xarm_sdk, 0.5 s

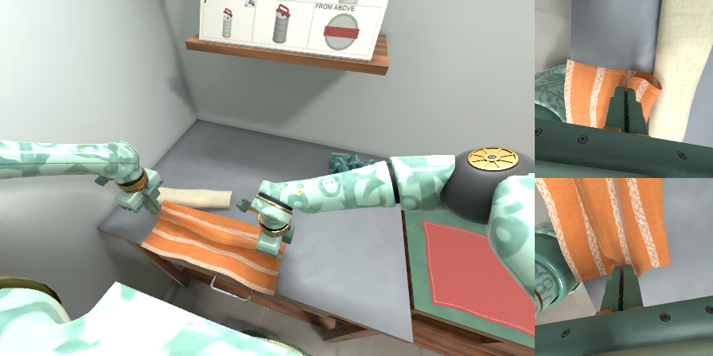R 346 78 847, -1 0 -100, 100 0 -1, 2. L 346 449 845, -1 -1 -100, 100 0 -1, 2. Base. Head 18 50. Camera 132 24 1391, 61 20 -77, 31 -95 0
right.set_servo_cartesian([345.7, 77.9, 847.4, -179.3, 0.2, 90.0])
right.set_gripper_position(17)
left.set_servo_cartesian([345.8, 448.6, 845.5, -179.3, 0.5, 90.2])
left.set_gripper_position(19)
base.move(0.0, 0.0, 0.0)
head.move(18.1, 50.0)

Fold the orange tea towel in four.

right.set_servo_cartesian([312.8, 78.0, 818.4, -179.3, 0.4, 90.1])
right.set_gripper_position(36)
left.set_servo_cartesian([312.5, 449.6, 816.3, -179.3, 0.4, 90.1])
left.set_gripper_position(0)
base.move(-0.1, 0.0, 0.0)
